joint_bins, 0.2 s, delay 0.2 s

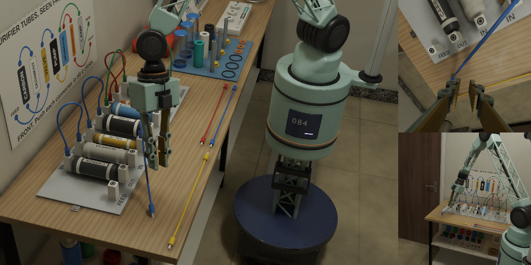R joints 39 37 111 36 30 55, 685 -397 134, 28 15 -95, -80 58 -14, 23. Torso joints 155. Base. Camera 1765 -29 1075, -79 -18 -59, -26 96 5

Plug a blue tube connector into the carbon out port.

123 134 119 117 127 182 34 128 128 128 128
